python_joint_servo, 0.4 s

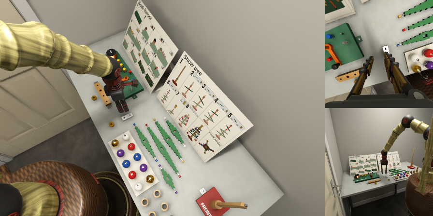R joints -19 10 41 96 0 33 -133, 506 165 79, 0 0 -100, -48 -88 0, 36. Torso joints 244. Base. Camera 350 -272 877, 32 33 -89, 73 -69 1
arm.servo_j([-0.331, 0.174, 0.717, 1.675, 0.006, 0.570, -2.316])
arm.gripper.move(0.036)
torso.move(0.244)
base.move(0.000, 0.000, 0.000)

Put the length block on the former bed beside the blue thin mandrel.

arm.servo_j([-0.279, 0.155, 0.742, 1.715, -0.007, 0.525, -2.608])
